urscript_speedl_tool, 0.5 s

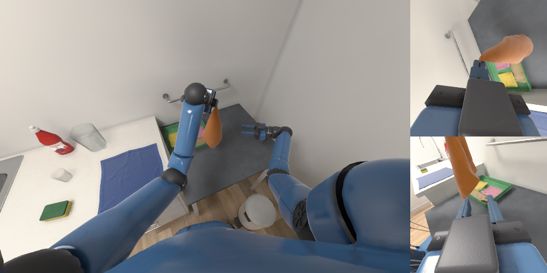R 231 630 539, -95 17 24, 25 0 97, 40. L 34 429 533, 28 71 65, -26 71 -66, 2. Base. Head -10 52. Camera 1630, 0 79 61, 100 0 0

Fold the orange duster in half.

speedl(in_tool([0.010, -0.019, 0.014, 0.11, 0.02, -0.01]), a=5) # right
rq_move(146) # right
speedl(in_tool([-0.013, -0.003, 0.003, 0.00, 0.00, 0.55]), a=5) # left
rq_move(246) # left
set_base([0.000, 0.000, 0.000])
set_head([0.00, 0.00])
